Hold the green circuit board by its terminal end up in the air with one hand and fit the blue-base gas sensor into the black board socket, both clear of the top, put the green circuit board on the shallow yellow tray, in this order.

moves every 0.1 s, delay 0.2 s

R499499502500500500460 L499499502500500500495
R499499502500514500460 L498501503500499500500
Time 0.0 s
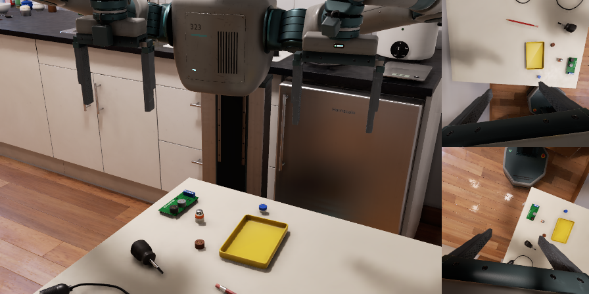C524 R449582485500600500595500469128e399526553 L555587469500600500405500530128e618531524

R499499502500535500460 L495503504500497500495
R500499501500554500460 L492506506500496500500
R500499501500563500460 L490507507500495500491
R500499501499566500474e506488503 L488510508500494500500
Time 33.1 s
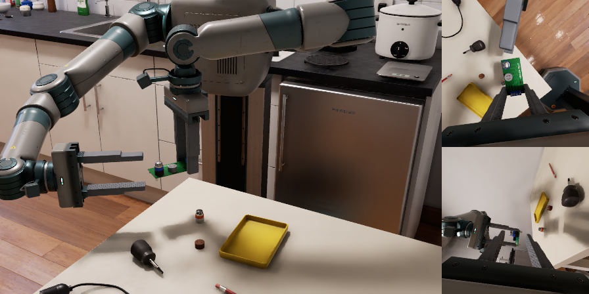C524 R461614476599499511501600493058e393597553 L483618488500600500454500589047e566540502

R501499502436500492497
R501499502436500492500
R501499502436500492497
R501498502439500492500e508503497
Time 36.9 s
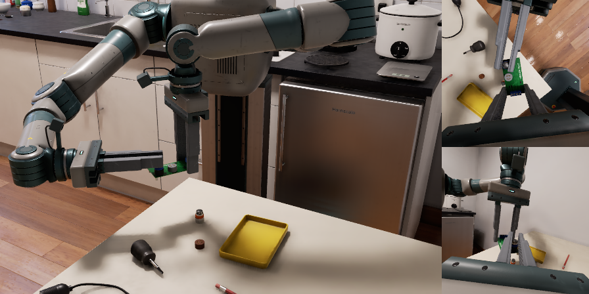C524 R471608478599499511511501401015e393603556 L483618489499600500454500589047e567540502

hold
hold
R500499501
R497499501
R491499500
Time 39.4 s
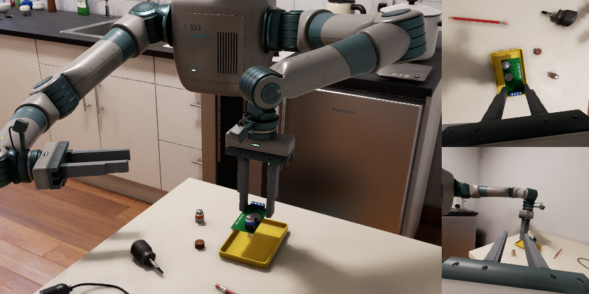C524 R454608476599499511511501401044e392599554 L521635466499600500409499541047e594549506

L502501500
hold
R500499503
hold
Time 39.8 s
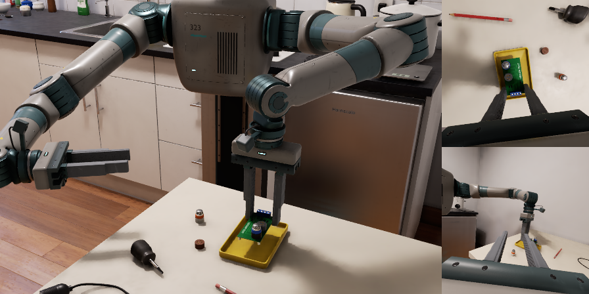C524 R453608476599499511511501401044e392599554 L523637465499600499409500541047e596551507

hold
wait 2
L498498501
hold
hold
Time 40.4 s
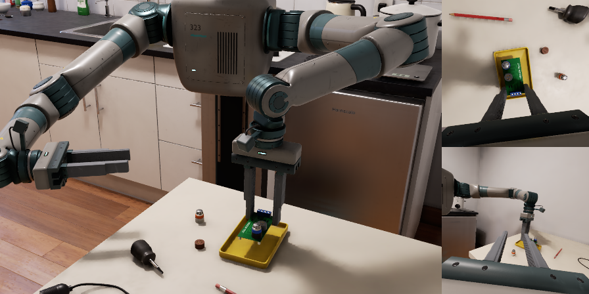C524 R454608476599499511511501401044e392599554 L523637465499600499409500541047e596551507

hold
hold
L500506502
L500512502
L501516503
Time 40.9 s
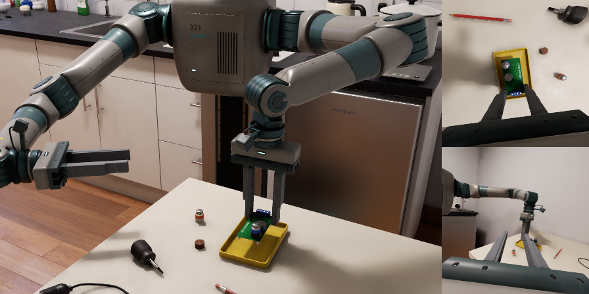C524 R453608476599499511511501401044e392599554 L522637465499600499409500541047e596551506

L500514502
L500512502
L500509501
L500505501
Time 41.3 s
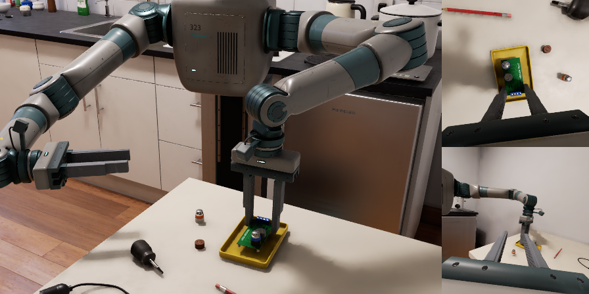C524 R453608476599499511511501401044e392599554 L523643466499600500409500541047e596554506

hold
hold
hold
L500499502500500500513
hold
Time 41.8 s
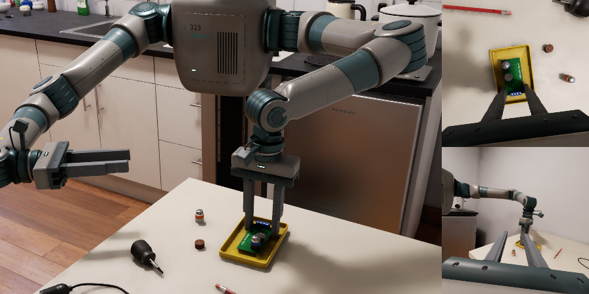C524 R453608476599499511511501401044e392599554 L523645465499600499409500541047e596555506

hold
hold
L500495501
L500488501
L499477501
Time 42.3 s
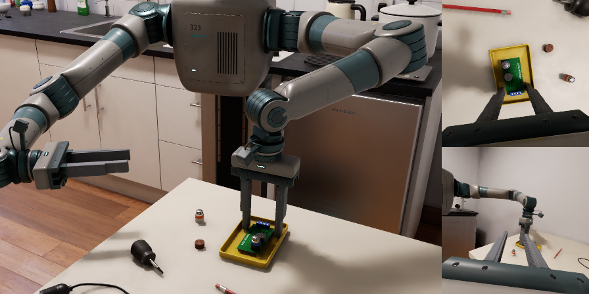C524 R453608476599499511511501401044e392599554 L523645466499600499409499541060e596555506

L499466501e499483502
L500458501e499479503
L500456501e498479503
L500460501e497483502
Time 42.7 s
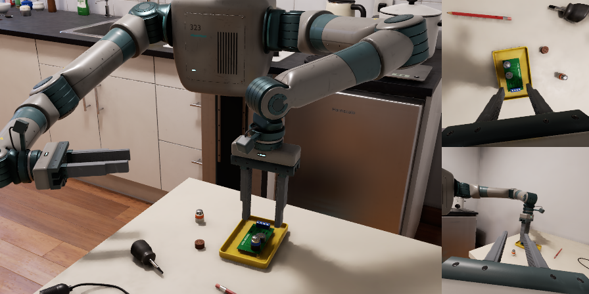C524 R454608476599499511511501401044e392599554 L523637466499600499409499541060e596552507

L499468501
L500479501
L500489501
hold
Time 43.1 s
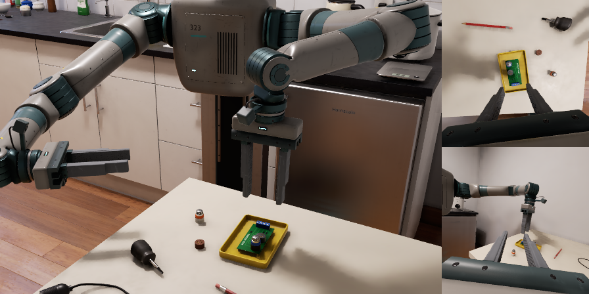C524 R453608476599499511511501401044e392599554 L523624466499600499409499541060e597545508

hold
hold
hold
hold
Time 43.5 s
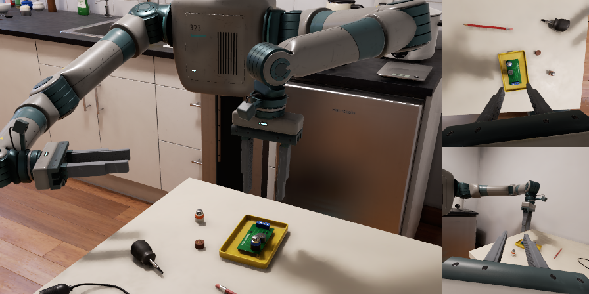C524 R454608476599499511511501401044e392599554 L523622466499600499409499541060e597544508

hold
hold
hold
hold
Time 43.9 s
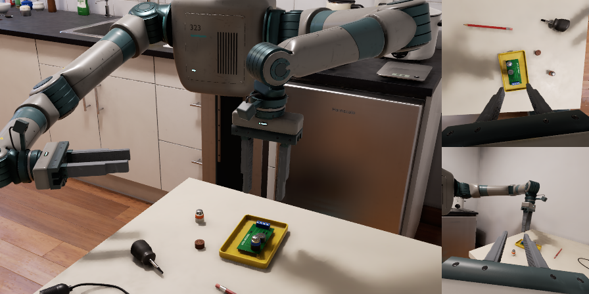C524 R454608476599499511511501401044e392599554 L523622466499600499409499541060e597544508

hold
hold
hold
hold
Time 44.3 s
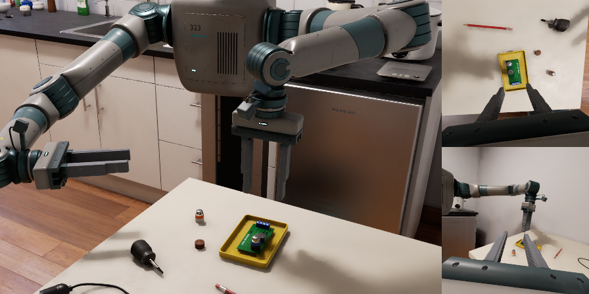C524 R453608476599499511511501401044e392599554 L523622466499600499409499541060e597544508

done
